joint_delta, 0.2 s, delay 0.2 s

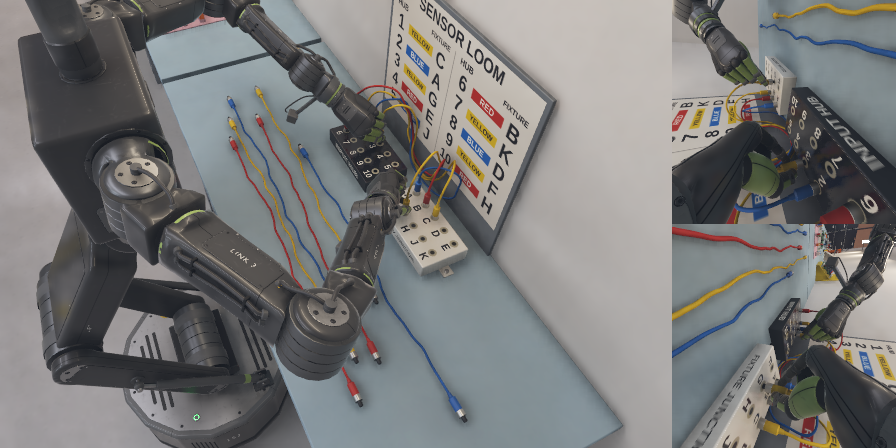R joints 80 65 -104 113 53 -14 -37, 514 -194 70, 75 -1 -66, 0 100 -2, 2, tips 19 35 125, 16 58 126, 7 45 63, -10 43 56, -22 41 51. L joints 81 33 -103 100 32 -28 -4, 565 16 71, 74 2 -67, 0 100 2, 2, tips 18 -34 124, 16 -57 126, 7 -45 63, -10 -43 56, -22 -41 51. Torso joints 438. Base. Camera 95 -758 896, 26 55 -79, 91 -42 0

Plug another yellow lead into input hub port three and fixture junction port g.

R496494496491500500498498t502515495i502486495m500499500r500500500l501500501 L497497494489505507496498t501488496i502513495m500500500r500500500l500500500 B500500500
